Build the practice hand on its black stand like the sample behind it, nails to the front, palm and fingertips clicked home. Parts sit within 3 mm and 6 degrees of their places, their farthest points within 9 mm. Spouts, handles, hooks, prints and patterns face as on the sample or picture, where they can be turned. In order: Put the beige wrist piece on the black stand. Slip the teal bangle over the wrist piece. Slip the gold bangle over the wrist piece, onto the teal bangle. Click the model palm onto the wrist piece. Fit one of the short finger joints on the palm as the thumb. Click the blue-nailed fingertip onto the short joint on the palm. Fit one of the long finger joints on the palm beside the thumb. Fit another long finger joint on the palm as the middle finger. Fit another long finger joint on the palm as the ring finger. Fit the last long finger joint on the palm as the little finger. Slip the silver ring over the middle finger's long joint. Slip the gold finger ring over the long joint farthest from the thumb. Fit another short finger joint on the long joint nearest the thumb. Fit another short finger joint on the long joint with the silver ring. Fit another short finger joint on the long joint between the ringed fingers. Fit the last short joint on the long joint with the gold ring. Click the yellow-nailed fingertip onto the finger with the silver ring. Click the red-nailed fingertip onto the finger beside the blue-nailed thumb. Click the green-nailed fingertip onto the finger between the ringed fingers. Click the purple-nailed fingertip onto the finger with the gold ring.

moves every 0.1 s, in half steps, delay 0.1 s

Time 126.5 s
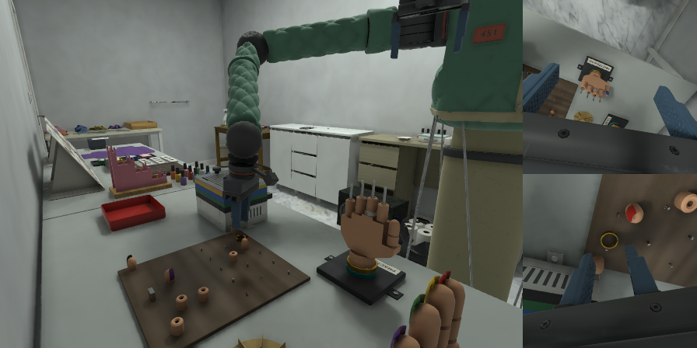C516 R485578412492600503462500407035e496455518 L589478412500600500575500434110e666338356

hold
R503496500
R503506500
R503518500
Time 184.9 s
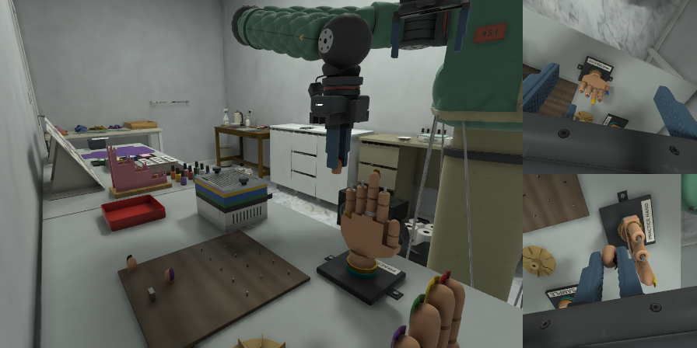C516 R538530378500600501581500559017e494442492 L589478412500600500575500434110e665338356

R581436465500496500500
R578454465500496500500e510486434
R559494474e507498447
R535534486
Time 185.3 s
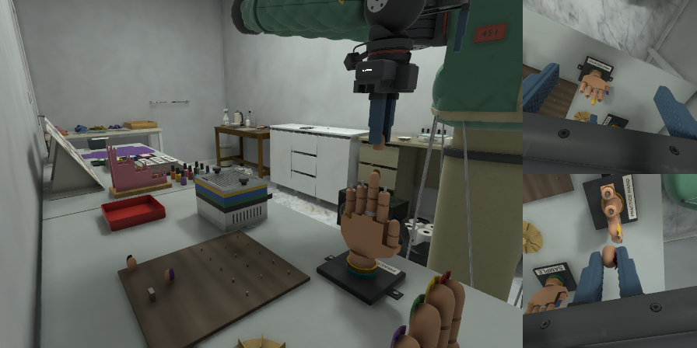C516 R554519370499600500579501561017e496437479 L589478412500600500575500434110e665338356

R513552497
R504554502
R501546502
R503538500
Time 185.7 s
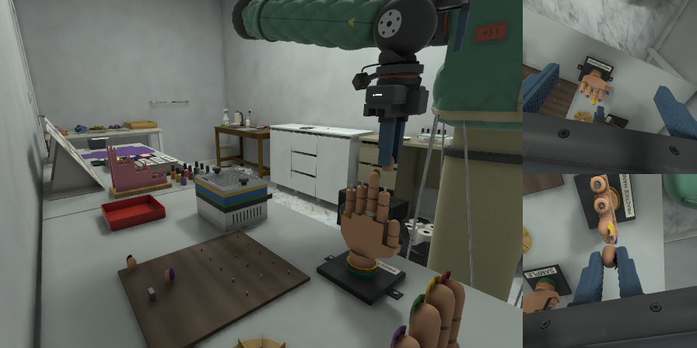C516 R556529369500600500579500561017e496441475 L589478412500600500575500434110e664338357

R504522499
hold
hold
hold
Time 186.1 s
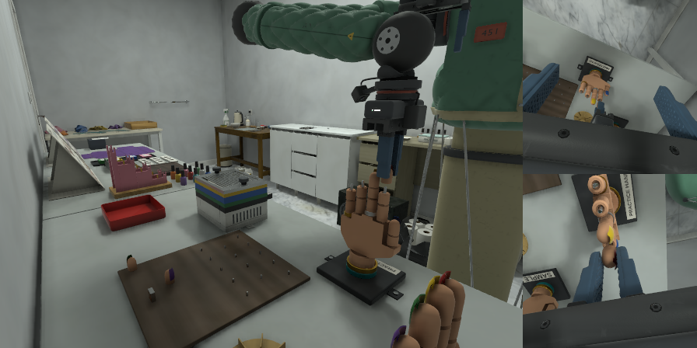C516 R556534369499600500579500561017e496445474 L589478412500600500575500434110e665338356

hold
hold
R501498502
R501498502
